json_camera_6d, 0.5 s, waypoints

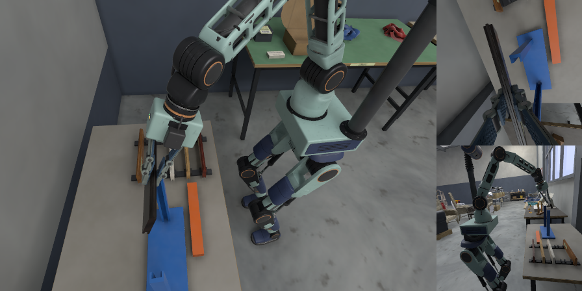R -151 70 556, -42 75 52, 89 22 41, 13. Base. Camera 838, 7 -65 -76
{"arm": {"position": [-0.151, 0.070, 0.556], "rotation": [-0.191, -0.630, 0.753, 0.886, 0.219, 0.408], "gripper": 0.013}, "base": [0.000, 0.000, 0.000]}

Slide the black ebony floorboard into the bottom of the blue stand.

{"arm": {"position": [-0.140, 0.120, 0.523], "rotation": [-0.145, -0.774, 0.616, 0.982, -0.036, 0.186], "gripper": 0.000}, "base": [0.000, 0.000, 0.000]}
